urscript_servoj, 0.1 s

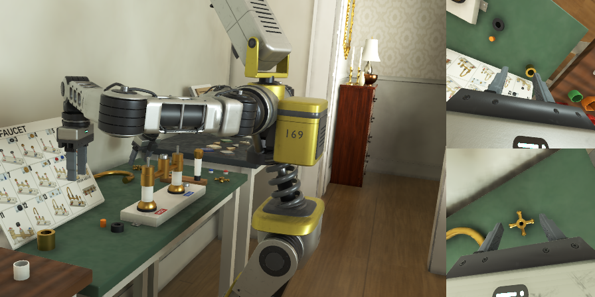R joints 85 37 -115 45 -85 45 28, 654 -399 39, 41 -11 -91, -26 -97 0, 76. L joints 96 65 -92 105 -86 93 -125, 425 312 182, 0 0 -100, -25 97 0, 51. Torso joints 404. Base. Camera -290 1269 502, 32 -92 -20, -94 -34 6
servoj([1.4922, 0.6371, -2.0057, 0.7850, -1.4752, 0.7880, 0.4877]) # right
rq_move(79) # right
servoj([1.6807, 1.1328, -1.5999, 1.8345, -1.5037, 1.6285, -2.1813]) # left
rq_move(136) # left
set_torso([0.404])
set_base([0.000, 0.000, 0.0000])

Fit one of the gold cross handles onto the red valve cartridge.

servoj([1.4560, 0.6195, -2.0001, 0.7531, -1.4715, 0.7641, 0.4794]) # right
